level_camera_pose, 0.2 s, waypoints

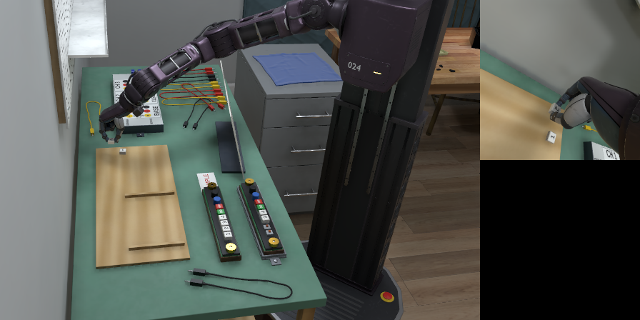R -308 813 1329, -1 100 0, -100 -1 2, 4, tips 13 28 104, 13 52 105, 5 37 55, -8 34 50, -18 33 45. Base. Camera 896, 4 54 84, 100 -7 0
R423703582499600500400499502004t500500500i500500500m500500500r500500500l500500500 B500500500

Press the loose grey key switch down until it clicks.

R432703572500600499404500474000t504530485i506472485m500500498r500500499l500500499
